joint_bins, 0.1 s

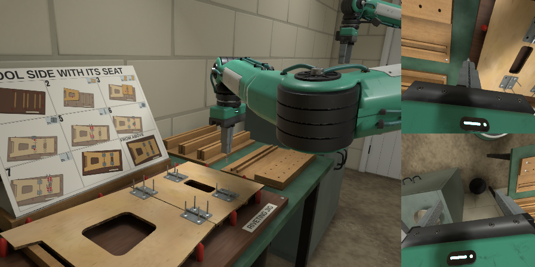R joints 142 64 -119 115 -63 99 -132, 458 -344 320, 0 0 -100, 0 100 0, 110. L joints 76 54 -75 99 83 -95 44, 598 316 83, 0 -1 -100, 1 100 -1, 1. Torso joints 578. Base. Camera 218 972 338, 56 -78 -27, -81 -59 4

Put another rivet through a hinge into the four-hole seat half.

128 128 128 128 128 128 128 255 129 131 128 118 128 129 116 0 128 128 128 128
